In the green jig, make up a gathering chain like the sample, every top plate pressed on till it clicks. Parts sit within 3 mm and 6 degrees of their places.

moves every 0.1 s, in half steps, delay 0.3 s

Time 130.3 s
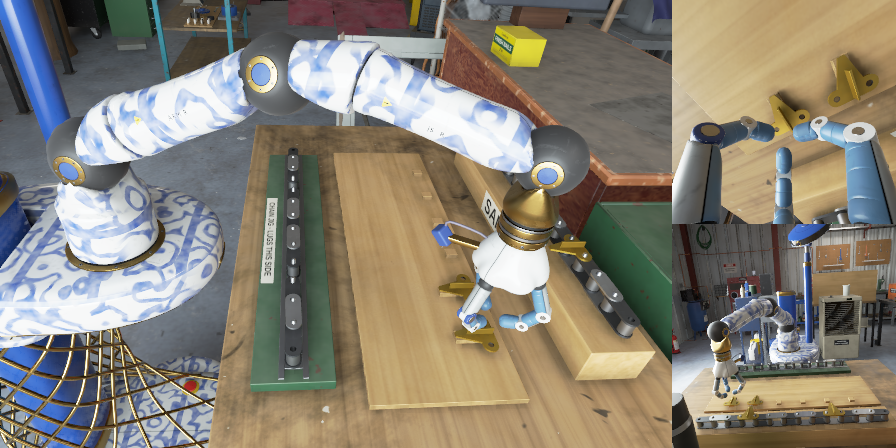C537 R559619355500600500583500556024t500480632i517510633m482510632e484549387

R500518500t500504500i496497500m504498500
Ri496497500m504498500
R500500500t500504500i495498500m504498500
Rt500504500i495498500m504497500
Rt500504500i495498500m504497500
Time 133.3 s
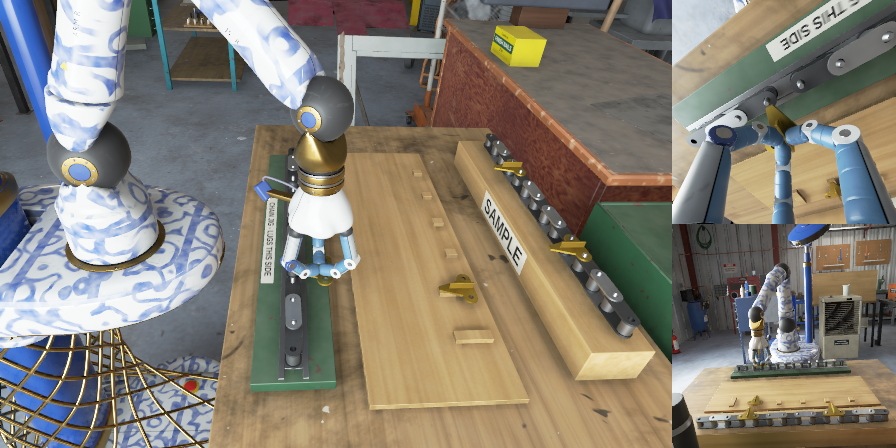C537 R496617373502600497582500557002t500491632i509505633m493503632e434507401

Ri494495496m504502498
hold
R500500500
R500502500501498502500
R500506500501496502500
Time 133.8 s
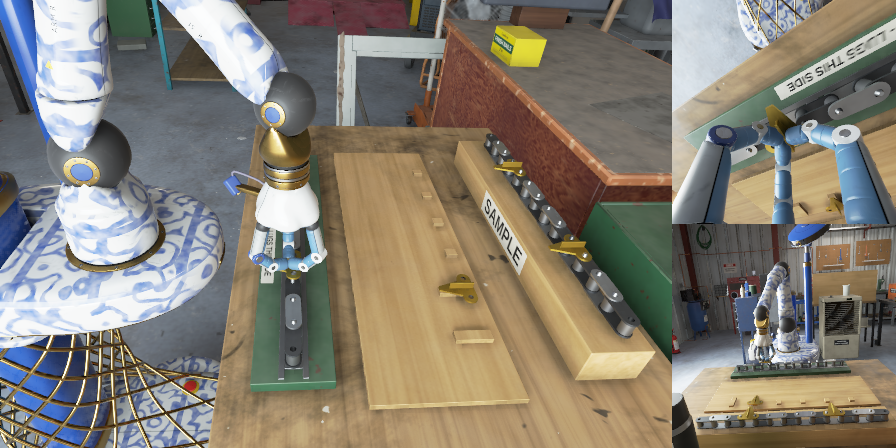C537 R487617376501600497582501557002t500491632i509505633m493503632e426505400

R500508500
R500508500
R500508500
R500506500
R500504500
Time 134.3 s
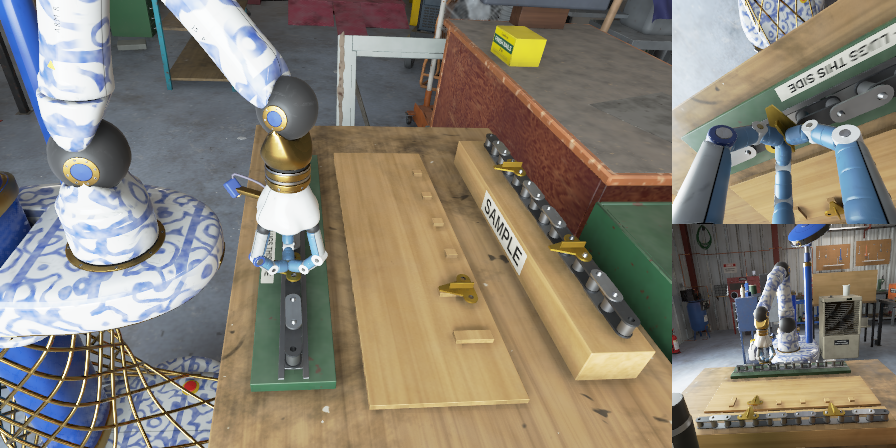C537 R487618376500600497581502558002t500491632i509505633m493503632e428505400

hold
hold
hold
Rt500502499i497497498m502501499
R500500500t500500501i499500500m501500500
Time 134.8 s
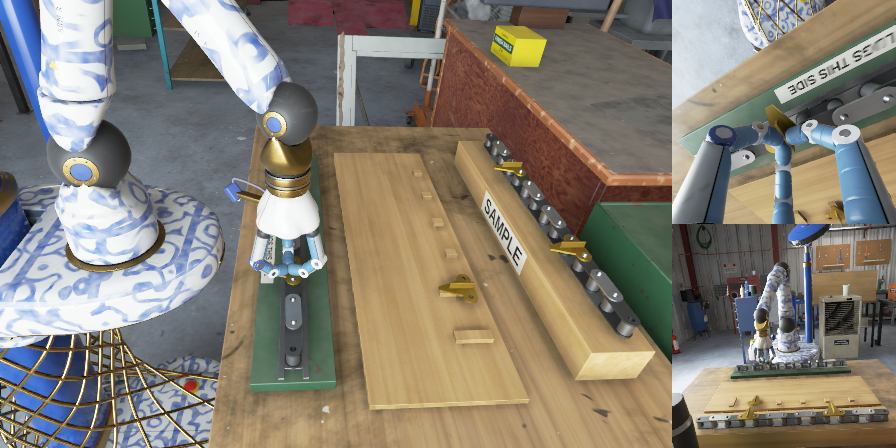C537 R487620376500600497581502558002t500491632i509505633m493503632e429505401

Rt500499500i501500500m499501500
Rt500498500i501501500m498501500
Rt500497499i502501499
Rt500497500i503501500m497502500
Rt500492500i508504499m493505500
Rt500492500i506504500m493505500
hold
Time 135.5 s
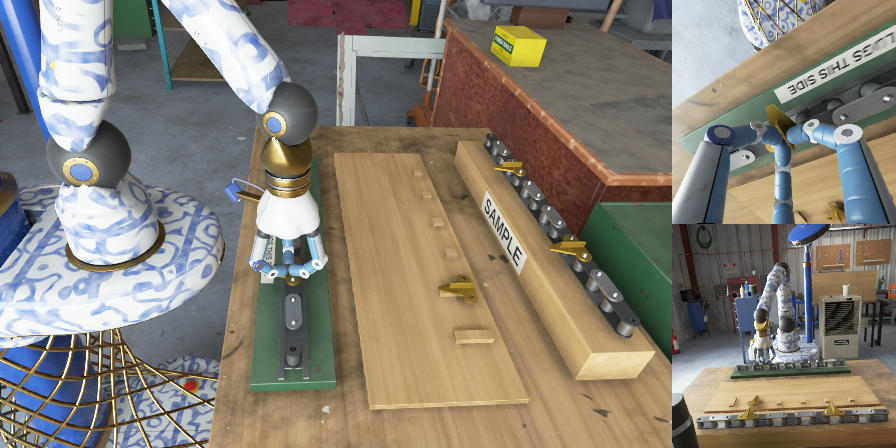C537 R487620376500600497581502558005t500490633i511506633m491504632e429505401

Ri501501500
hold
hold
R500488500
R500468500
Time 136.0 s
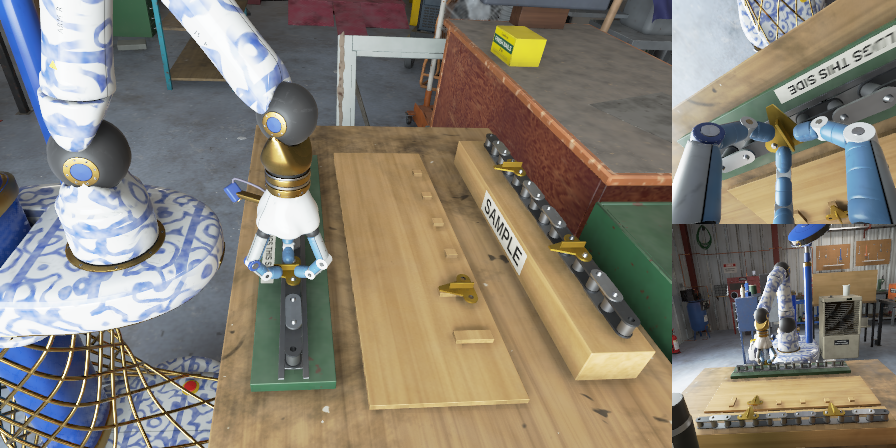C537 R487620376500600497581502558023t500480633i517510633m484509632e429505401

R517466499
R548480502
R576494506
R591500506502500499500
R597500504502502499500e583528518
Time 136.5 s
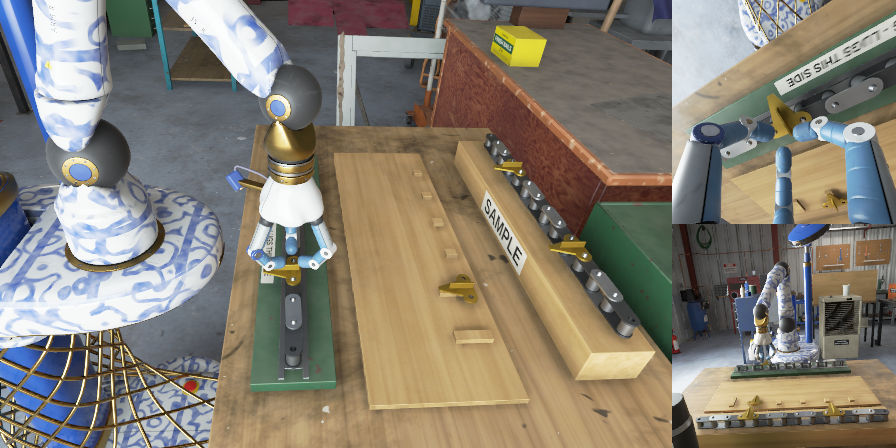C537 R490615376500600497581502558023t500480633i517510633m483509632e427505400

R598502503502502499500e583534518
R599506505
R599506505501502497500
R601508504
R601510504
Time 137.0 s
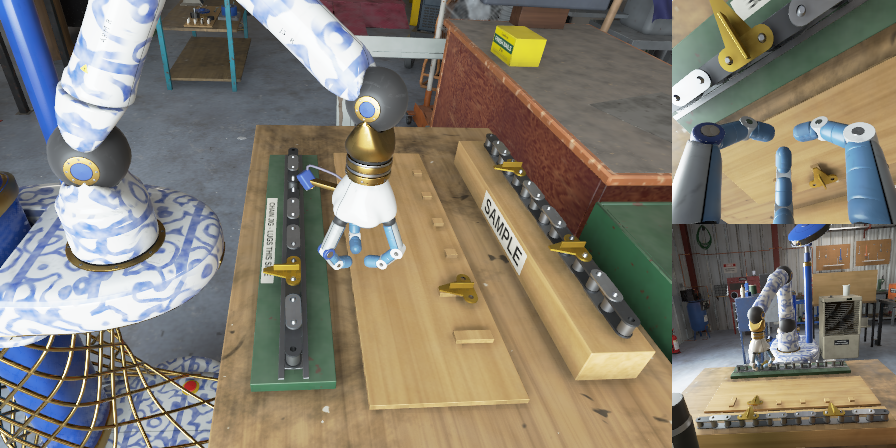C537 R515615377499600498582502558023t500480633i517510633m483509632e448512404

R601512504503500497500
R598514503503502497500
R587514501
R574514502
R550510501
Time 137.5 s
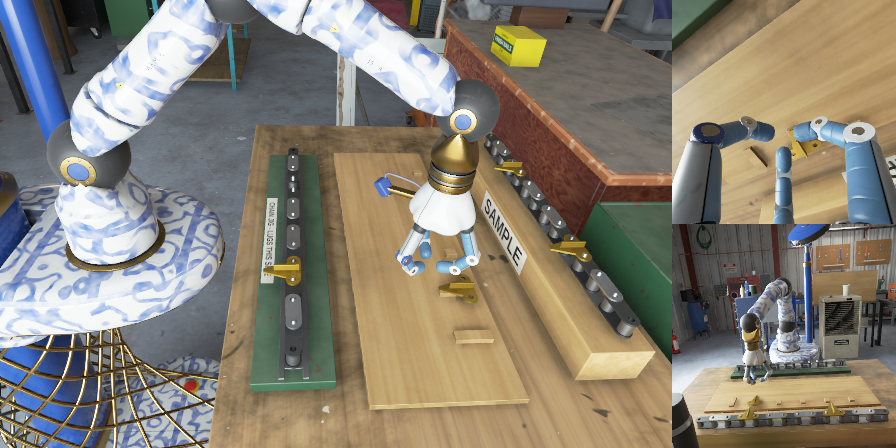C537 R543617378499600499582501557023t500480633i517510633m483509632e469527404

hold
R504500498
hold
hold
R500530500t500506500i496497500m504498500
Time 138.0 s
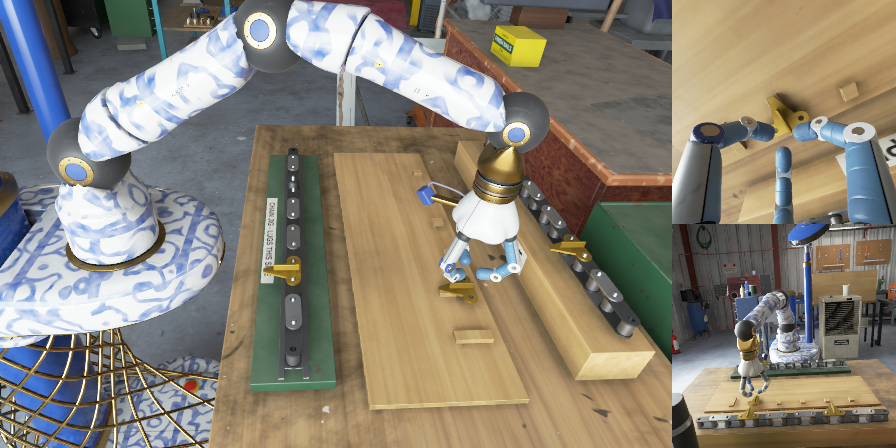C537 R557619378500600500583501556023t500480633i517510633m483509632e481540401

R500556500501502497500
R502546499i495497500
R499520498t500504500i495498500m504498500
R500504500500500500500t500504500i495498500m504498500
R500500500t500504500i495497500m504498500
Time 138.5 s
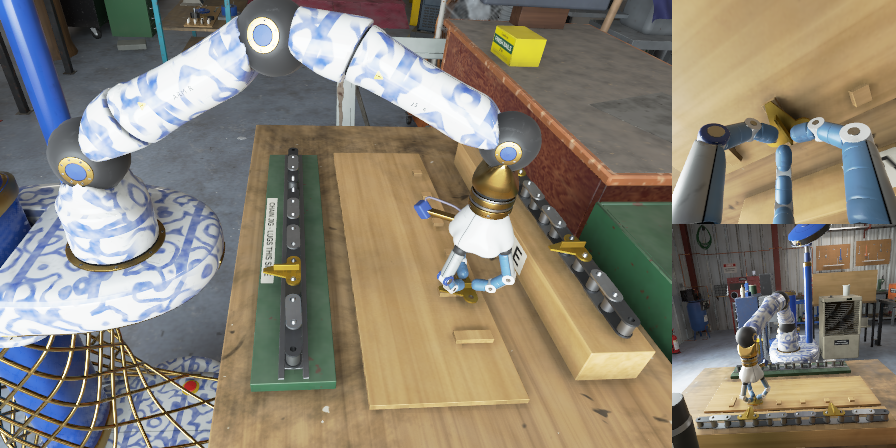C537 R557626378501600500583500556017t500484633i515508633m486508632e481542401

R500500500t500504500i495497500m504498500
Rt500505500i500500499m504498500
Rt500500499m504497500
Rt500499499m505497500
Rt500502499i497498499m501500499
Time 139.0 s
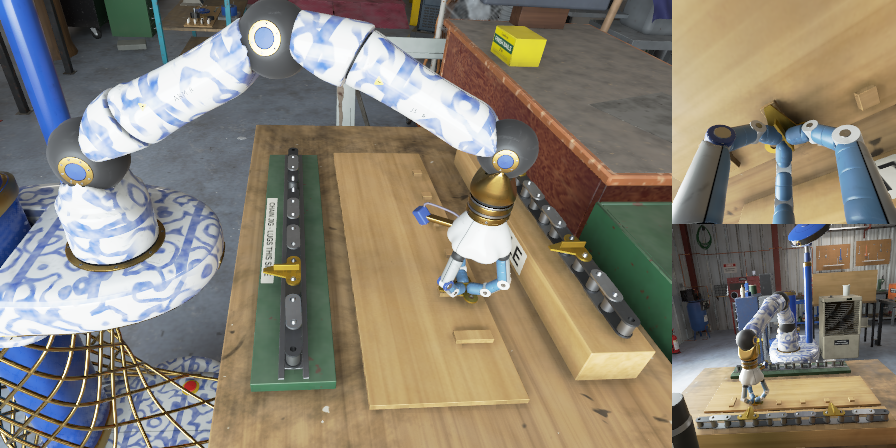C537 R557628378501600500583499556005t500490633i509506634m491505633e482542401

Rt500505498i494497497m503499497
Rt500506498i493496496m504498496
Rt500505497
R500498500
R500492500
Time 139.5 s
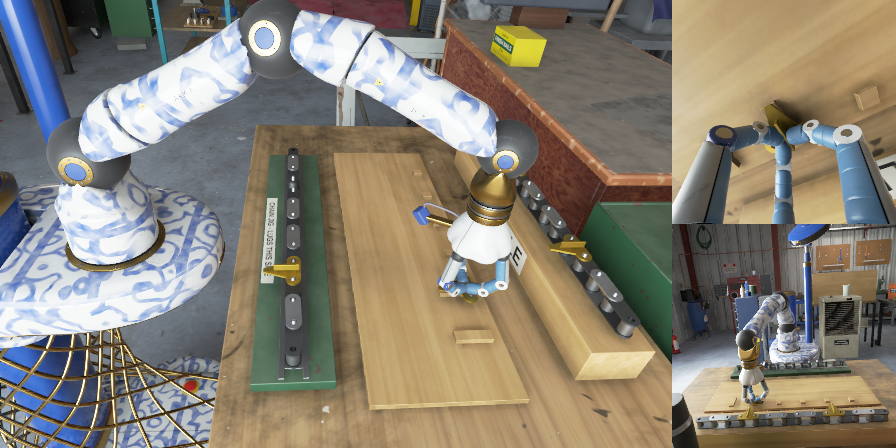C537 R557628378501600500583499556002t500492633i510506633m493504633e482542401

R495484504m505498496
R473480520
R451478538e461448536
R431476554
R423476560498500501500
